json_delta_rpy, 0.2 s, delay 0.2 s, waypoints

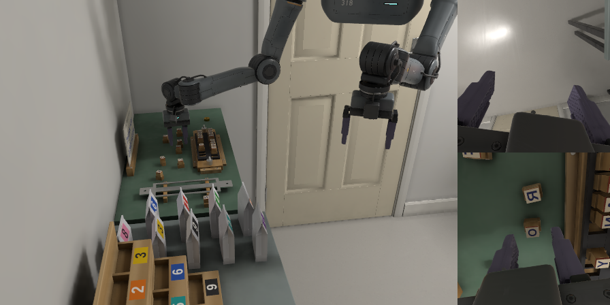R 274 -633 57, -1 -1 -100, -49 87 0, 44. L 565 29 291, 0 0 -100, 0 -100 0, 94. Base. Camera 1543 -15 773, -83 -27 -48, -30 95 -2

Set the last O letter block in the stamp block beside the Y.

{"right": {"position": {"x": 1.2, "y": 0.1, "z": -2.0}, "rotation": {"roll": 0.5, "pitch": -1.0, "yaw": -4.5}}, "left": {"position": {"x": -0.1, "y": 0.2, "z": 0.0}}, "base": {"forward": 0.4, "left": 0.2, "turn_left": 0.0}}
